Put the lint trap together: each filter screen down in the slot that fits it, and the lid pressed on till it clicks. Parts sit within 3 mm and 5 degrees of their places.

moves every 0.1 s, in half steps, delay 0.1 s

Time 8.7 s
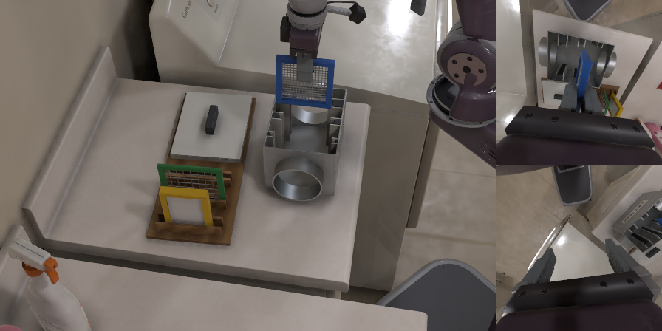C550 R583710528501600500421501439094e633605519 L518727496499600500481499402015e552611476

hold
hold
L503522501
L502544504
L502544504
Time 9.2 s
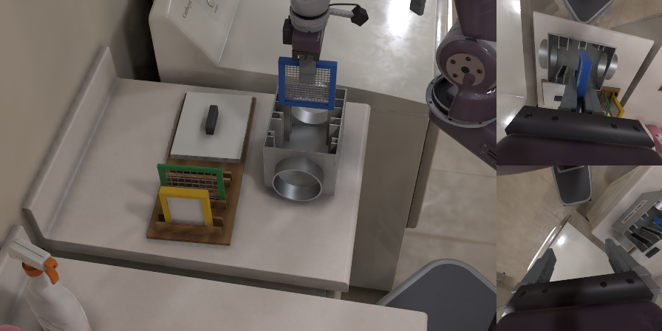C550 R583710527501600500421501439094e633605519 L519730496500600500481500402015e550613477

L503536501
L502528499
L504528498
L502542499
L502560499
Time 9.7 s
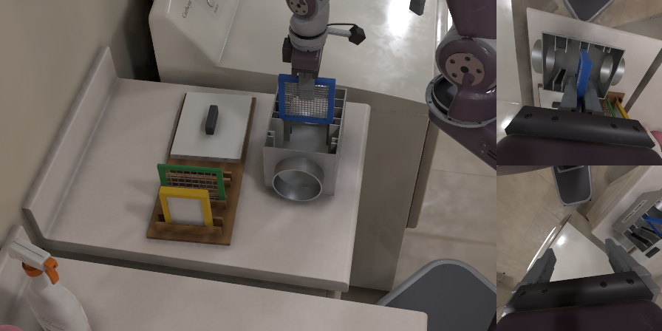C550 R583710528501600500421501439094e633605519 L519740497500600500481500402015e544619482

L502574499e452556531
L502580499e452564531
L502574499e459562525
L504560500
L504540500
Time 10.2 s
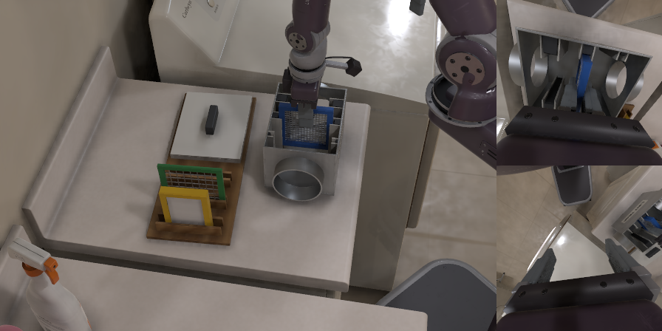C550 R583710528501600500421501439094e633605519 L519761497500600500481500402015e532635490

L504526498
hold
L502500499
hold
hold
L502500499500502500515
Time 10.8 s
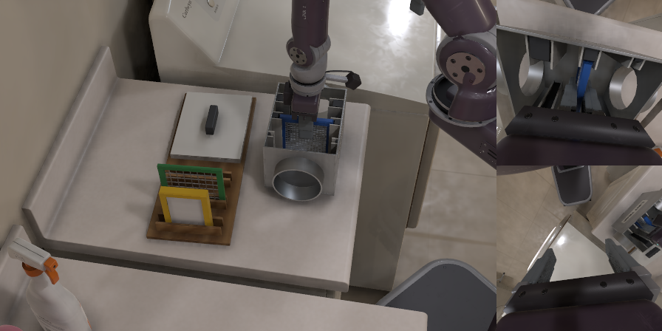C550 R583710528501600500421501439094e632605519 L519768497500600500481500402015e529641491

L502500499500502500510
hold
hold
hold
hold
